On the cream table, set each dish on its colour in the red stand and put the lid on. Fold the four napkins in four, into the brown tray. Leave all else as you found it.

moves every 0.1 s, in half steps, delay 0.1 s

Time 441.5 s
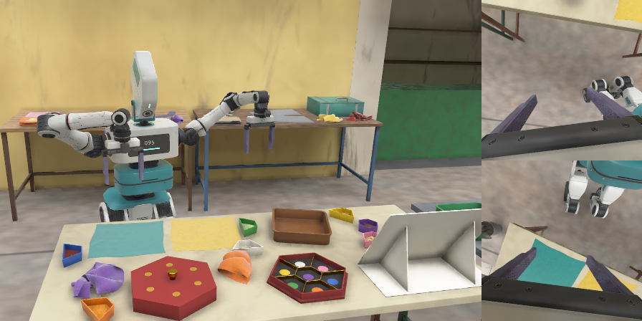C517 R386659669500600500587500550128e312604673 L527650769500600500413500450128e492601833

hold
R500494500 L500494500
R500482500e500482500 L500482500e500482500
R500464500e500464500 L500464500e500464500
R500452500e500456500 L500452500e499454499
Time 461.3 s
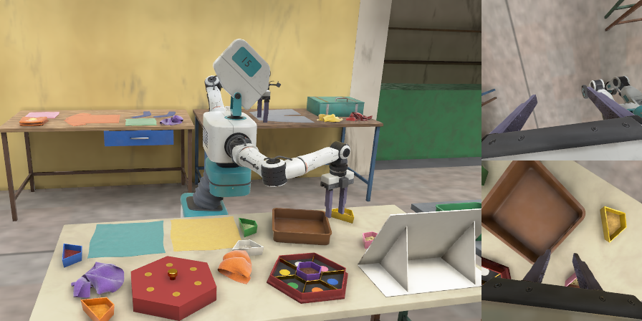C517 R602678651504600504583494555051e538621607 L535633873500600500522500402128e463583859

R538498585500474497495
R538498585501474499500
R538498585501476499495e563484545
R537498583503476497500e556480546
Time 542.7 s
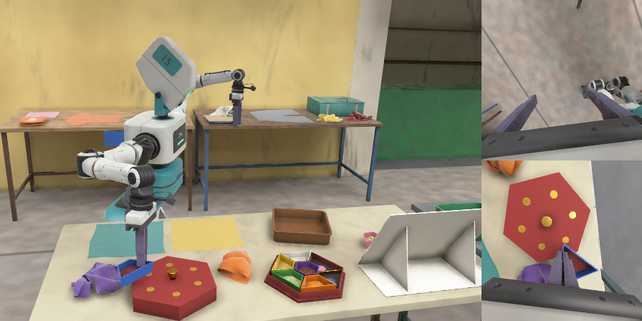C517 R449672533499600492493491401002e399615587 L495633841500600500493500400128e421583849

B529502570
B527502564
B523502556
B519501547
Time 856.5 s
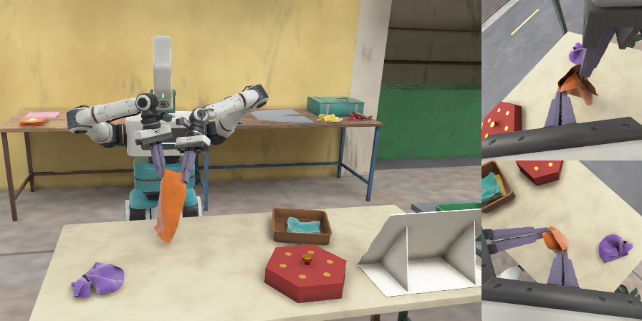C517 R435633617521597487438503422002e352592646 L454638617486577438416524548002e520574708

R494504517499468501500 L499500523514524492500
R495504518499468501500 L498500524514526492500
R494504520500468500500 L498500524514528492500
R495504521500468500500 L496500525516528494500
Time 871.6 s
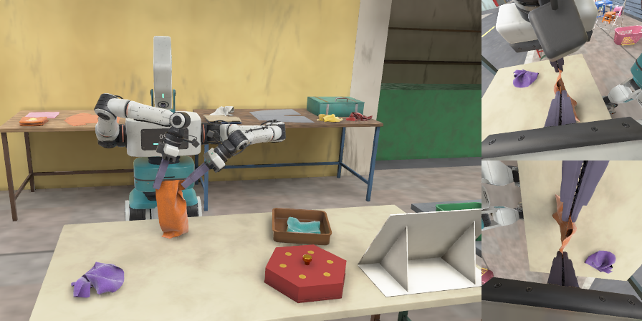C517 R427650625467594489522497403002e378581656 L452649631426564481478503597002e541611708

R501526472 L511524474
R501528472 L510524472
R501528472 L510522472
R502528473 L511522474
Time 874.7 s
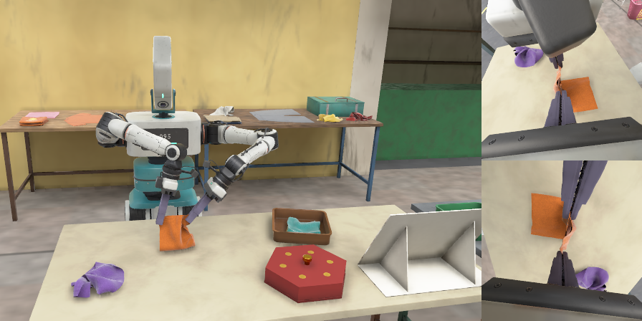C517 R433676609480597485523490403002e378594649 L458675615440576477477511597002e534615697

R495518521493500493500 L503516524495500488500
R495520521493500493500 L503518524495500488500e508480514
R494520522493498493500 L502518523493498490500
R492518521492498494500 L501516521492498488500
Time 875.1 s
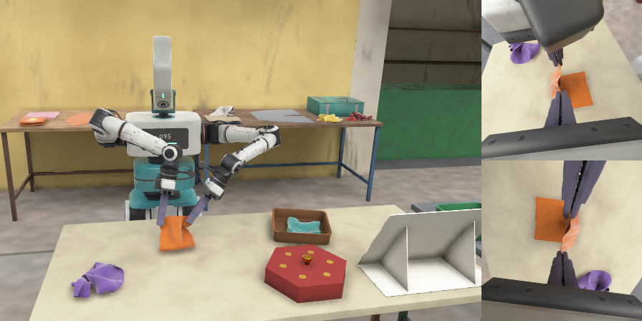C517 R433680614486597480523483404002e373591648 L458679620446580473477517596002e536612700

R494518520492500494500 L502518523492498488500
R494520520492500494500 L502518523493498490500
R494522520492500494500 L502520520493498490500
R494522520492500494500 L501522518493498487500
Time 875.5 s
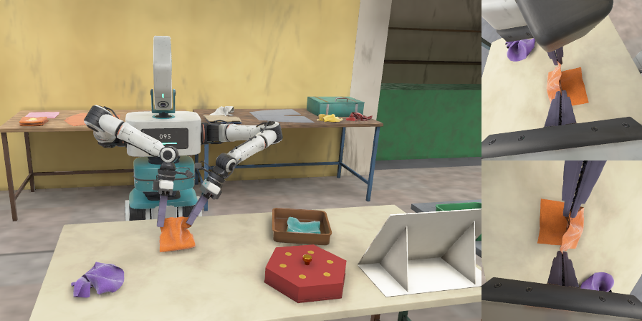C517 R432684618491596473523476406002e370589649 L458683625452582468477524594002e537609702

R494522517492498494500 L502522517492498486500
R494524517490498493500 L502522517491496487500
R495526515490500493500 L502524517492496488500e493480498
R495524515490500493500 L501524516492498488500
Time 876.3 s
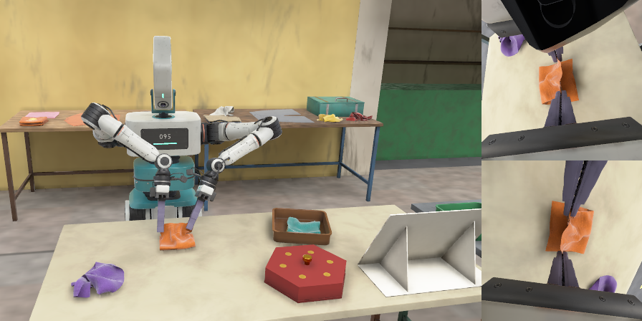C517 R430694625502592460521460411002e369588649 L457693631467583455479540589002e535606700

R495518507 L500518506495498494500
R496512504497500500500 L501510504496498496500
hold
R499504501
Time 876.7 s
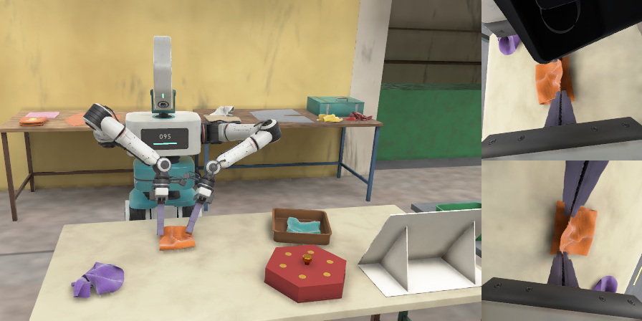C517 R430697627504590456521456412002e370589649 L456696633470582451479544587002e535608700

R499502501500500500500 L504502499
hold
hold
hold
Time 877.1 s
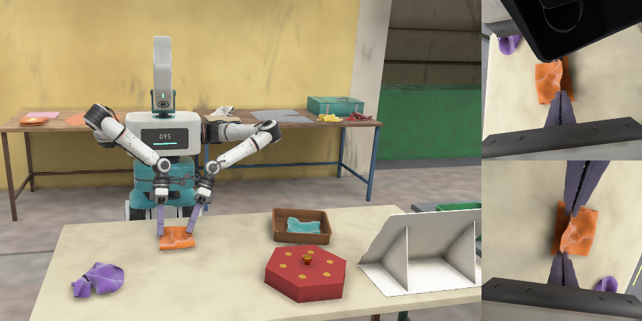C517 R430697627504590456521456413002e370589649 L456696633470582451479544587002e535608700

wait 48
R499500499500502500510 L504500499501500499506
R499500499500502500506 L506500500
R499500499500500500511 L506498500499500499511
R501498501
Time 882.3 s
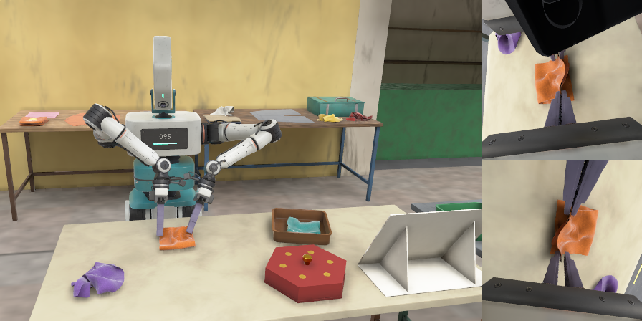C517 R430697627504590456521456412012e370589649 L457696633471582451480544587002e535608700

R501498501500500500507 L503498500500500500517
R503498500 L503498500
R503496500500500500504 L503496500500500500504
R503494503 L503494503
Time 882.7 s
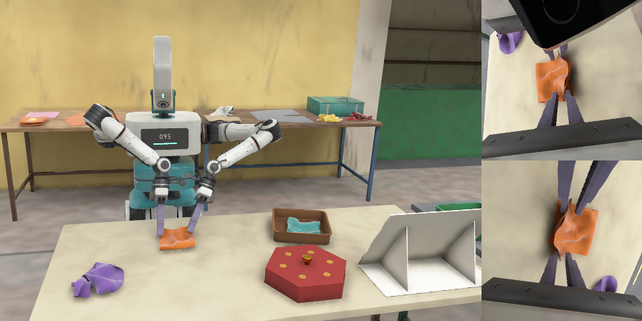C517 R430697627504590456521456413023e370588649 L458695633471582451480544587023e536608701

R500488506e501488507 L503490506
R500480508e498480510 L505482509
R500472511 L509472513
R499466514 L511468515e508474523
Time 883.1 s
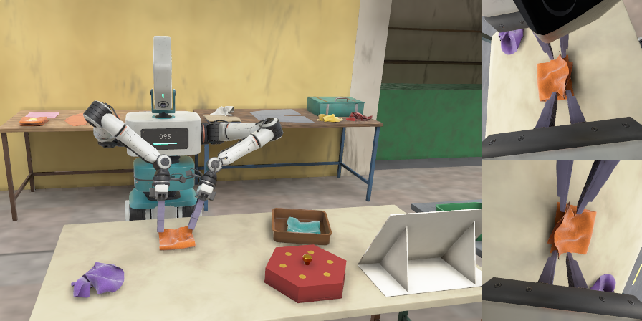C517 R430692628504590456521456413023e369585651 L459691635471582451480544587023e537605704

R497464514 L509468516501500499503
R488464508500502497500 L507470510504498496500
R479468501503506494503 L504474502507496493507
R462472489505510490500 L499480487515494489500
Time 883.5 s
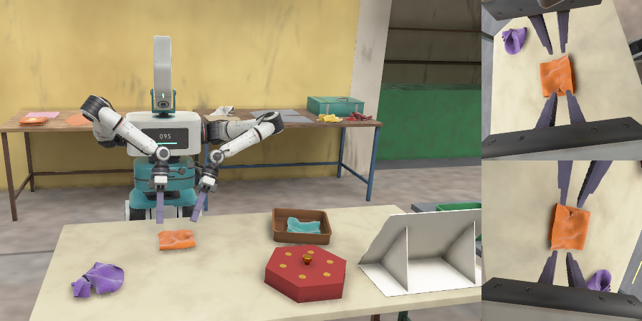C517 R428685630505590456518456412023e363580653 L461685637474584453479543588030e537599706

R446474480506512486505 L495484477519492485505
R436476472506514483500 L491488470522492482500
R432478468508516482500 L491490467525492480504
R433480464508518482500e386530513 L491490467523492481500
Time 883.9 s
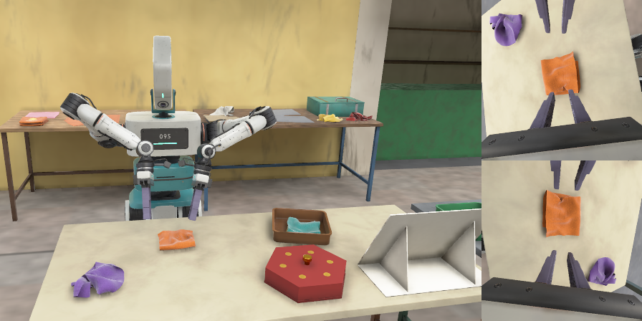C517 R415679625512591460503459409028e341581655 L459682631488594467479530593039e524592695

R435480459509520483504e388548511 L490492468522492482503
R437484452508520485500e405550515 L488494467519494488500
R440486441506522486503e420552514 L489496464516496494500
R443490436506522486500e437546515 L489500464516498496500
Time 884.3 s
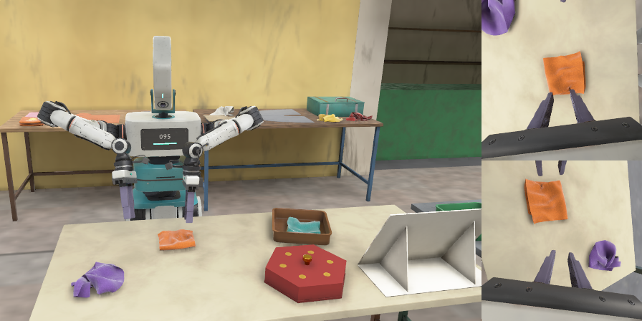C517 R401675614518591463484466407035e319592658 L457680624498598481477518596042e511593685

R444490434506524486500e453532517 L487500463514500498505
R443490433505524487500 L486500461514500498500
R446488433505524487504 L487500463514500498500
R449490436505522487500 L489500464511500498500
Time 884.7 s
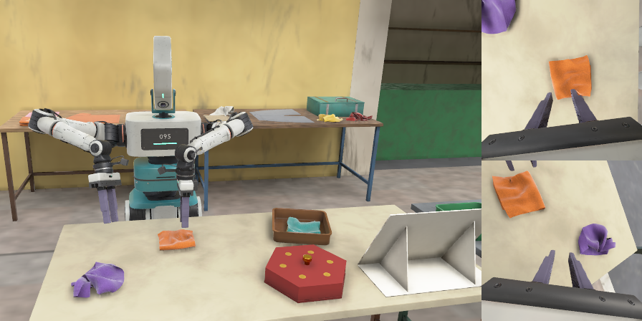C517 R388673599521591464464473411039e310598661 L454680616500600494477506597047e500598677

R453490440505520487500 L490500466510500499503
R465492456503516492500 L492500474507500499500
R478496474502510496500 L495500486504500499500
R489498488 L499500493
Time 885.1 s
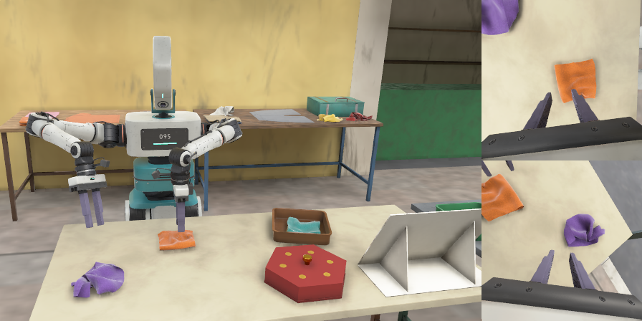C517 R380672590523591465452479415039e308601662 L452680610500600500477500597050e492603673

R496498496 L500500497500500500500
hold
hold
L500506500
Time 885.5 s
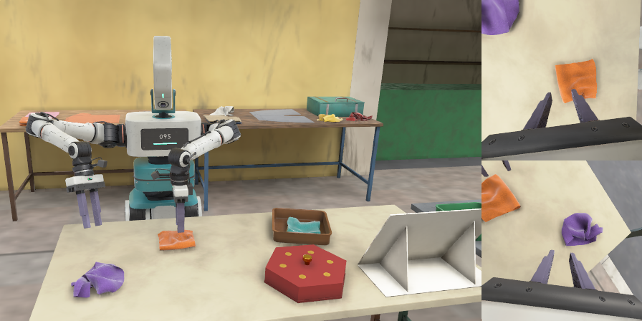C517 R380671589523591464452479415039e308601662 L452680610500600500477500597050e491603673

L499512499500498500495
L497522497
L496532498500498500492e493510495
L494536500
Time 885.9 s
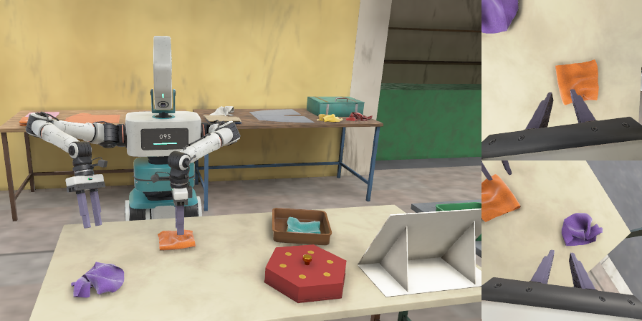C517 R380671589523591464452478415039e308601662 L451685609500600501476500597042e490605672

L493536498
L494536497
L497532497
L499528499499498501500
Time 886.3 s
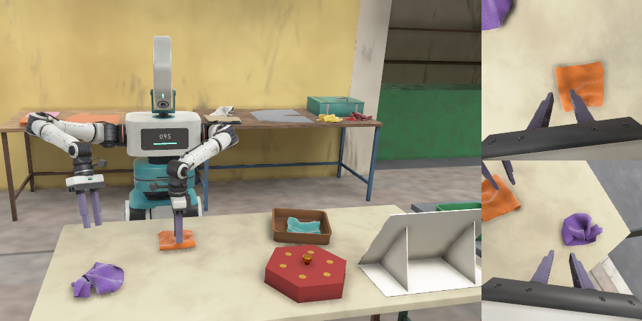C517 R380671589523591464452478415039e308601662 L450693609500600501476499597042e489610671

L500522500499498501497
L500520500
L500520500
L500518500
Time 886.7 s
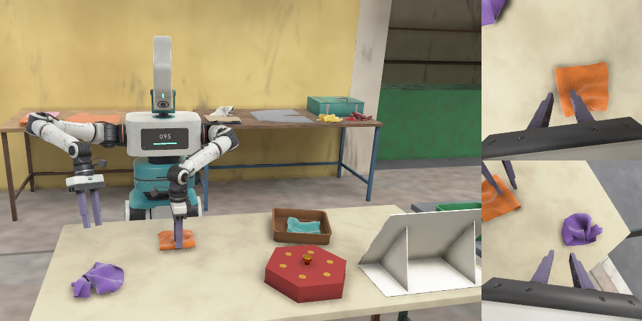C517 R380671589523591464452478415039e308601662 L450697609500600500475500597042e490612670

L499516501
L497514500
L499510499
hold
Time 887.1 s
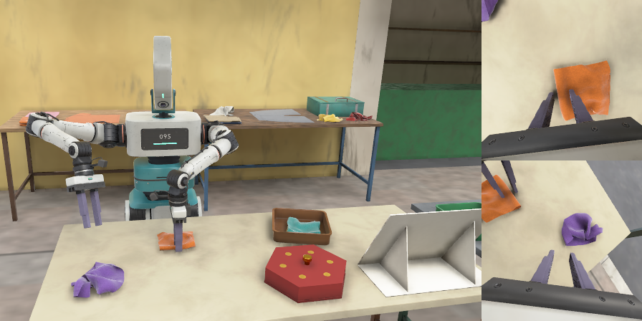C517 R380671589523591464452478415039e308601662 L450700609500600500475500597039e489614670

hold
L500500500
L500500500499500499495
L500500503
L500500506500500500490
L500500506e500492500
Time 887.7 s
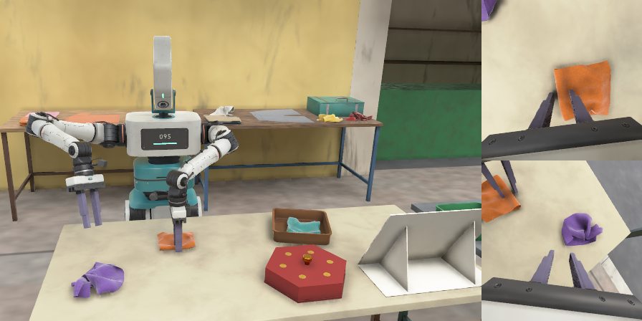C517 R380671589523591464452478415039e308601662 L450700610500600500475500597029e490614670

L498500504500500500495
L498500507
L498500507500500500494
L500500506
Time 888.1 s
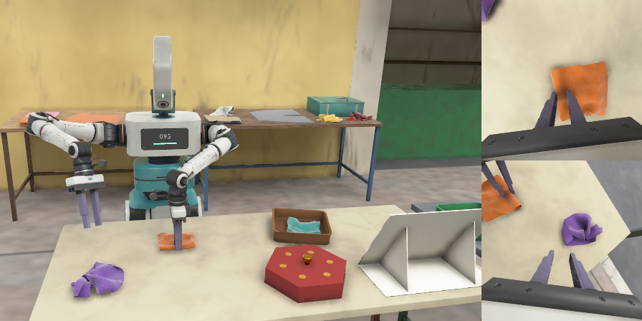C517 R380671589523591464452478415039e308601662 L449700611500600500475500597018e490612671

L498500504500500500495
L498500504
L498500507501500501493
L500500508501500501493
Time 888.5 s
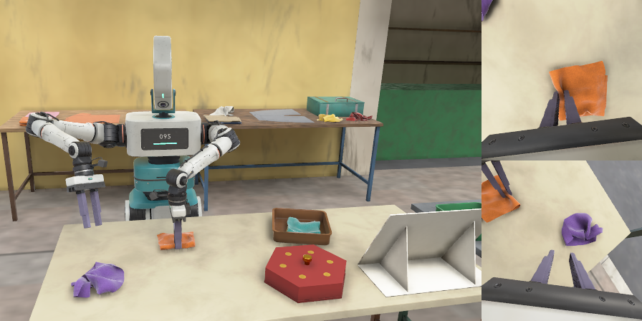C517 R380671589523591464452478415039e308601662 L449700612500600500475500597006e491612671

L498502510500500500495
hold
hold
hold
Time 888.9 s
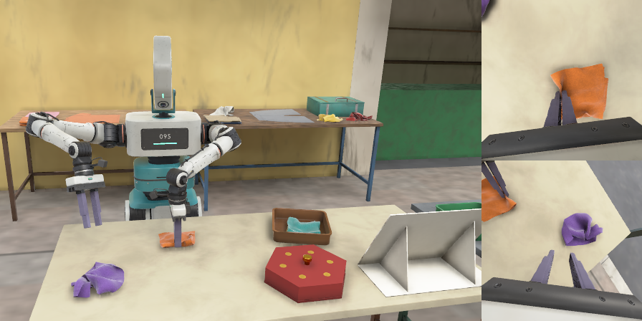C517 R380671589523591464452478415039e308601662 L449700613500600500475500597004e492611671

hold
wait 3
L499498501
L499496501
L499490501
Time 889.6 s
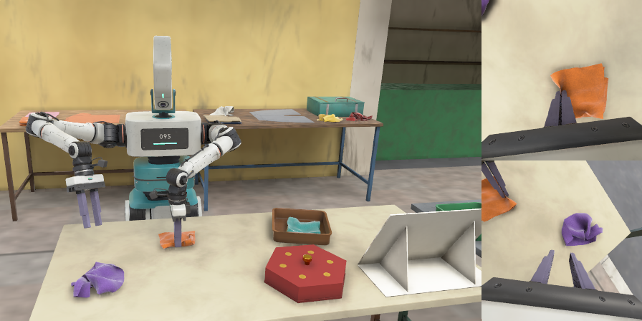C517 R380671589523591464452478415039e308601662 L449700613500600500475500597003e492611671

L500486503
L500482503
L500482503
L500482503
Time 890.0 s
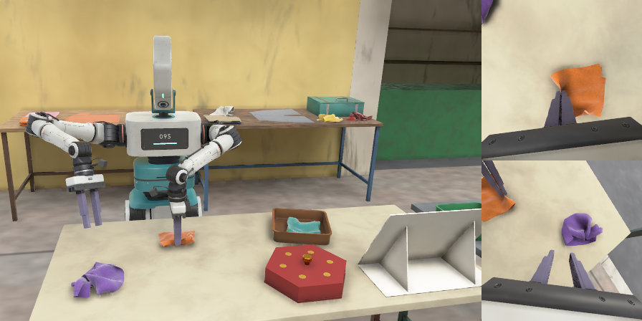C517 R380671589523591464452478415039e308601662 L449697614500600500475500597003e493609672

L498482504
L498484504
L498486504501502499500
L499488501
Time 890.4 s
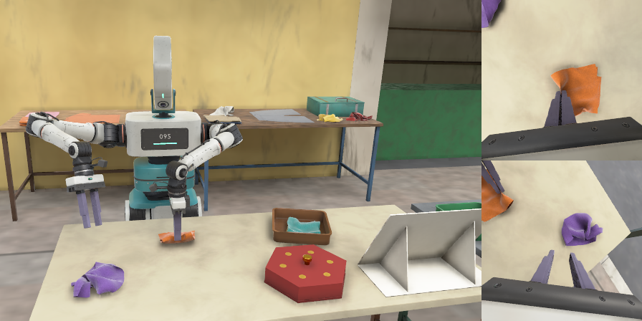C517 R380671589523591464452478415039e308601662 L449693615500600500475500597003e493607672

L500492500
hold
hold
L500500500
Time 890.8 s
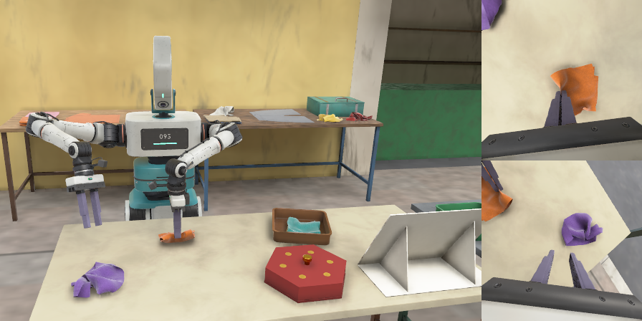C517 R380671589523591464452478415039e308601662 L449692615501600500476500597003e493607672

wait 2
L499502499
L500506497
L503510494499500501500
L503512492e499504499
L502514490e492506497
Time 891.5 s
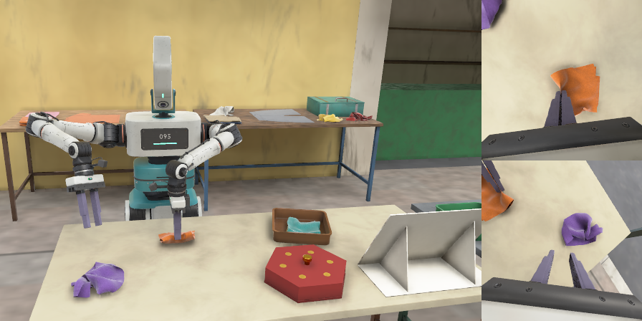C517 R380671589523591464452478415039e308601662 L449694614500600500476500597003e493608672

L500514489500500500510e492510497
L502512490500500500505e494510497
L503510492500500500517
hold
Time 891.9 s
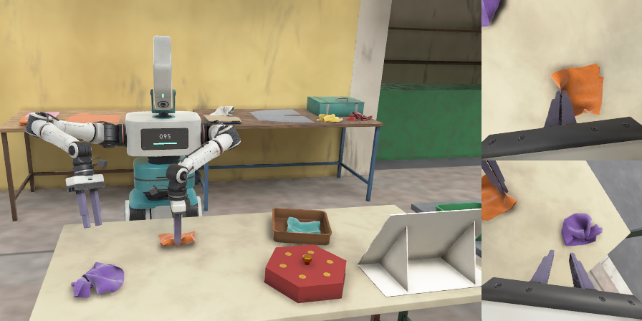C517 R380671589523591464452478415039e308601662 L449696612500600500476500597006e491610671

hold
hold
hold
hold
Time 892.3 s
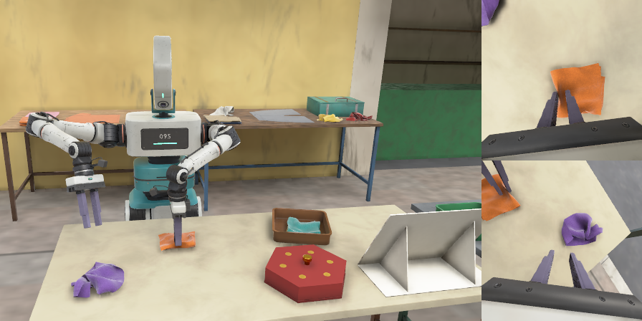C517 R380671589523591464452478415039e308601662 L449697612500600500476500597020e491610671

L500500500499500501515
hold
L500498500500500500512
hold
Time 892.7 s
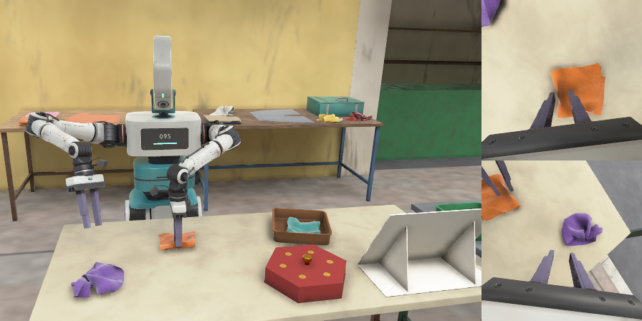C517 R380671589523591464452478415039e308601662 L449696612500600499476500597047e492610671

L499498501500500500505
hold
hold
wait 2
L501504501
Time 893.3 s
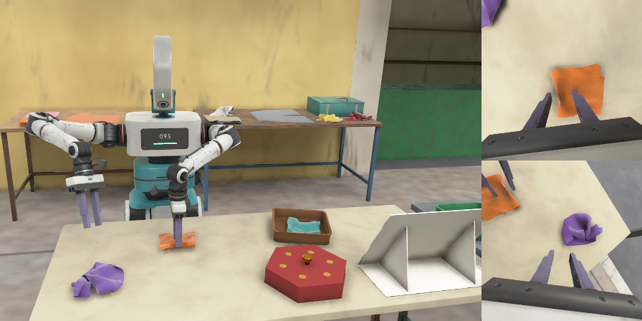C517 R380671589523591464452478415039e308601662 L449696612500600499476500597052e492609671

L501508501
L501512499
L501514499501498499500
L500514500
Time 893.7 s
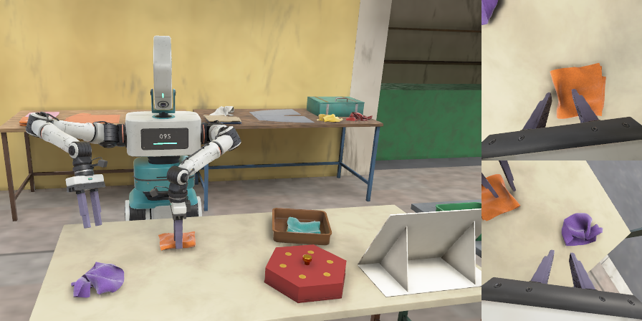C517 R380671589523591464452478415039e308601662 L449698612500600500475500597052e491611671

L500514500
L500512500
L500508500
L500506500
